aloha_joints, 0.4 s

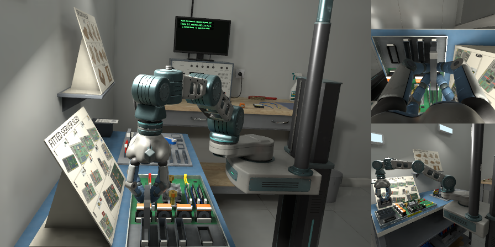R joints -23 -33 53 40 0 88 101, 501 493 121, -1 -1 -100, 71 -71 0, 19, tips 0 -18 156, 20 0 156, 0 20 156, -18 0 156. Torso joints 570. Base. Camera 513 1277 486, -12 -97 -22, -99 11 7
[-0.397, -0.583, 0.918, 0.703, 0.004, 1.530, 1.760, 0.12, 0.000, -0.018, 0.156, 0.020, 0.000, 0.156, 0.000, 0.020, 0.156, -0.018, 0.000, 0.156, 0.570, 0.000, 0.000, 0.000]

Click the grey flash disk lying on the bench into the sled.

[-0.453, -0.523, 0.944, 0.712, 0.015, 1.487, 1.745, 0.03, 0.000, 0.006, 0.141, -0.016, 0.000, 0.130, 0.000, -0.014, 0.132, 0.017, 0.000, 0.130, 0.569, 0.000, 0.000, 0.000]
